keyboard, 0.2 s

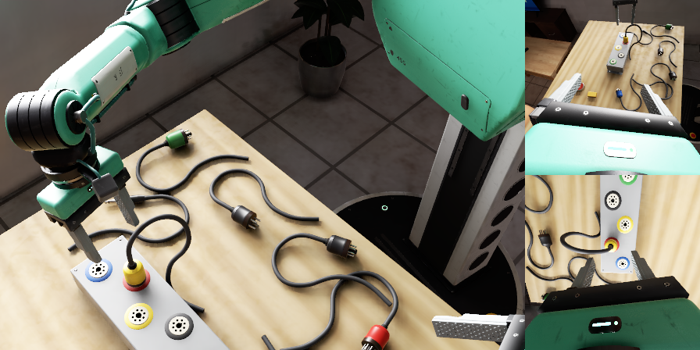R -216 717 485, 21 97 -15, -58 0 -81, 66. L 150 547 223, -75 57 34, 56 27 78, 110. Camera 879, 0 77 64, 100 0 0

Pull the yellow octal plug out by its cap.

R> d2 f14
